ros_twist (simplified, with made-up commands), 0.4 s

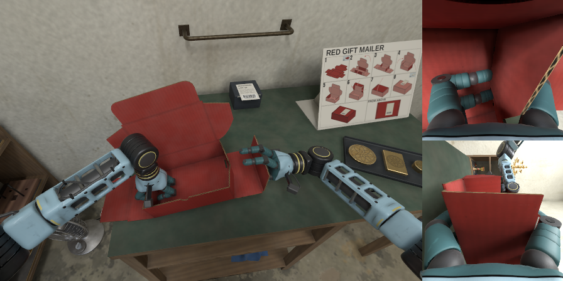R 438 -144 115, 0 100 3, 0 -3 100, 91, tips 19 -54 131, 19 53 131, -19 52 131, -19 -54 131. L 453 109 -5, 0 -1 -100, 1 100 -1, 0, tips 19 6 107, 19 -6 105, -19 -4 105, -19 8 107. Base. Camera 127 -13 592, 66 -9 -74, -14 -99 0

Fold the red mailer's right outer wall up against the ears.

right_twist: {linear: {x: -0.001, y: -0.009, z: -0.006}, angular: {x: 0.00, y: 0.00, z: 0.00}}
right_gripper: {position: 0.074}
right_thumb: {thumb_x: -0.001, thumb_y: 0.004, thumb_z: 0.003}
right_index: {index_x: 0.000, index_y: -0.004, index_z: 0.002}
right_middle: {middle_x: 0.000, middle_y: 0.000, middle_z: 0.000}
right_ring: {ring_x: 0.000, ring_y: 0.003, ring_z: 0.000}
left_twist: {linear: {x: 0.000, y: 0.000, z: 0.000}, angular: {x: 0.00, y: 0.00, z: 0.00}}
left_gripper: {position: 0.000}
left_thumb: {thumb_x: 0.000, thumb_y: 0.000, thumb_z: 0.000}
left_index: {index_x: 0.000, index_y: 0.000, index_z: 0.000}
left_middle: {middle_x: 0.000, middle_y: 0.000, middle_z: 0.000}
left_ring: {ring_x: 0.000, ring_y: 0.000, ring_z: 0.000}
cmd_vel: {linear: {x: 0.000, y: 0.000}, angular: {z: 0.000}}
